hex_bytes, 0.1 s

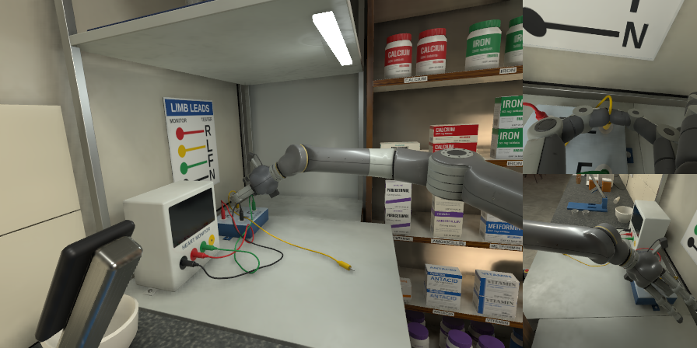R -108 265 961, -80 49 34, 36 -6 93, 0, tips 0 -12 157, 30 118 163, 0 8 159, -30 116 164. Base. Camera 352, -1 19 98, 100 6 0

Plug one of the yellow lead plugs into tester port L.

7D27FE81C800800800FF98008008008007F38188008008008007EA80D800800800
